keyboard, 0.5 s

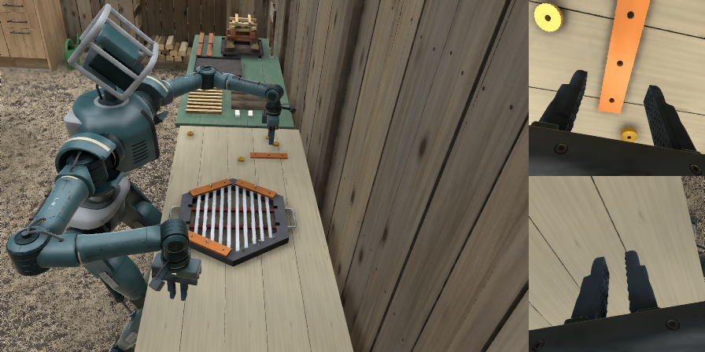R -155 896 696, -1 100 1, -99 -1 13, 18. L 97 945 1576, 1 100 -1, 3 -1 -100, 56. Base. Camera 1037, 4 59 81, 100 -7 0

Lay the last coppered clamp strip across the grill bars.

B 12 -29 1.2
